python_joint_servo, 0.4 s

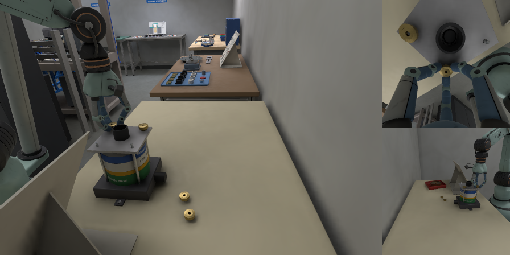R joints -24 -18 125 -5 64 -170, 251 104 167, -1 0 -100, -97 -26 1, 22, tips 0 -19 147, 16 9 147, -17 10 146. Torso joints 168. Base. Camera 500 -430 431, -4 88 -47, 100 2 -5
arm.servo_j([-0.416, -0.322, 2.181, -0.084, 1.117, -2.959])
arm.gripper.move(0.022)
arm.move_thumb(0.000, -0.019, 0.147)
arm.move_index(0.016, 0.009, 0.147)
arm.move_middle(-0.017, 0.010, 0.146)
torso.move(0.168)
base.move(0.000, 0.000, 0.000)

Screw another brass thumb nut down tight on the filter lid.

arm.servo_j([-0.414, -0.322, 2.183, -0.083, 1.115, -2.909])
arm.gripper.move(0.004)
arm.move_thumb(0.000, -0.004, 0.138)
arm.move_index(-0.004, -0.002, 0.134)
arm.move_middle(0.003, -0.002, 0.134)
